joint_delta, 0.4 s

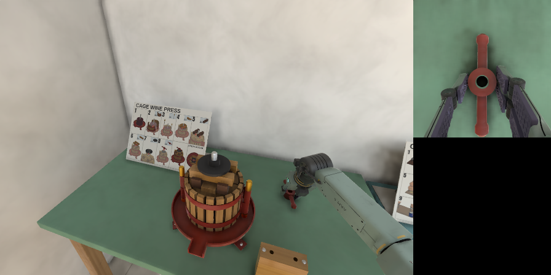R joints 59 83 -87 88 -106 68 19, 881 -126 28, 43 8 -90, 19 -98 0, 43. Torso joints 612. Base. Camera 242 27 616, 82 26 -51, 30 -95 0

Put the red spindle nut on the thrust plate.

R500500500500500500500457
